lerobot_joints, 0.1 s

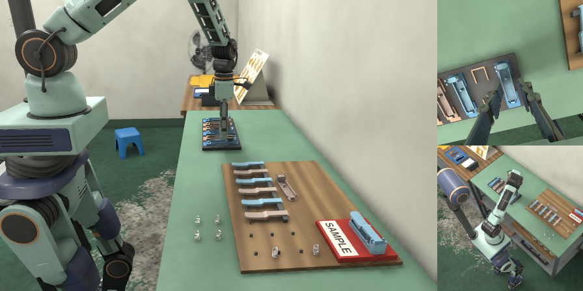R joints -3 48 36 101 -39 44 -120, 467 252 68, 0 1 -100, -1 -100 -1, 35. Torso joints 439. Base. Camera 394 -793 435, 5 93 -38, 100 -5 0
{"j1.pos": -3.0, "j2.pos": 48.4, "j3.pos": 36.0, "j4.pos": 101.0, "j5.pos": -38.7, "j6.pos": 43.6, "j7.pos": -120.3, "grip.pos": 25, "t1.pos": 439.1, "forward.pos": 0.0, "left.pos": 0.0, "turn_left.pos": 0.0}

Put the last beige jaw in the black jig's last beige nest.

{"j1.pos": 1.4, "j2.pos": 46.2, "j3.pos": 36.0, "j4.pos": 101.0, "j5.pos": -36.0, "j6.pos": 45.0, "j7.pos": -120.1, "grip.pos": 26, "t1.pos": 439.0, "forward.pos": -0.1, "left.pos": 0.0, "turn_left.pos": 0.0}
